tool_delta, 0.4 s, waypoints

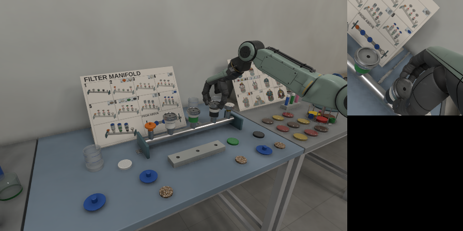R 179 332 815, 0 100 0, -64 0 77, 49, tips 20 22 148, 31 89 150, 8 90 150, -13 51 68. Camera 473, 0 43 90, 100 0 0

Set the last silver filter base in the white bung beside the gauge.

R500499513501500502486t502526494i498485497m500486496r500499500
